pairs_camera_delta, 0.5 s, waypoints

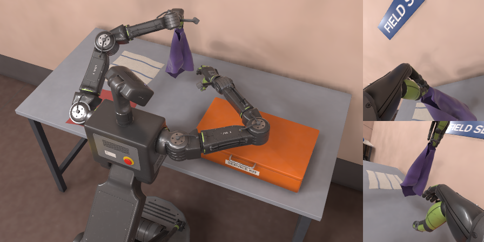R 94 -196 2027, -30 30 91, -18 -95 25, 70, tips 15 4 124, 21 89 125, 4 89 125, -13 90 122, -27 88 109. L -4 -456 1986, 8 35 93, -7 94 -34, 0, tips 13 -40 124, 21 -44 124, 4 -54 127, -13 -47 122, -28 -49 109. Base. Camera 1562, -2 -67 -74

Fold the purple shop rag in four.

R: position x=+19 y=-34 z=+29 rotation rx=-12.4 ry=-0.6 rz=+15.9 grip=+1 thumb thumb_x=+0 thumb_y=+0 thumb_z=+0 index index_x=+0 index_y=+0 index_z=+0 middle middle_x=+0 middle_y=+0 middle_z=+0 ring ring_x=+0 ring_y=+0 ring_z=+0 little little_x=-1 little_y=+3 little_z=-1 | L: position x=+0 y=+0 z=-1 thumb thumb_x=+5 thumb_y=-26 thumb_z=-12 index index_x=-2 index_y=+10 index_z=-5 middle middle_x=+1 middle_y=+11 middle_z=-5 ring ring_x=+0 ring_y=+0 ring_z=+0 little little_x=+0 little_y=+0 little_z=+0 | base forward=+0 left=+0 turn_left=+0.0
